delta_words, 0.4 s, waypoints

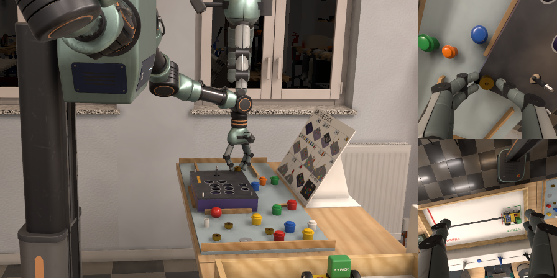R 53 115 906, 0 100 0, 2 0 100, 126, tips 0 -75 146, 12 74 147, -12 74 147. L 118 569 1960, 0 100 0, -84 0 -55, 30, tips 0 24 146, 12 -23 147, -12 -23 147. Base. Camera 649, 1 23 97, 100 -2 0

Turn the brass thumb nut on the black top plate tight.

R right 1 tipaway 0 L ccw 55 close 1t500500500i500501500m500500500 B500500500
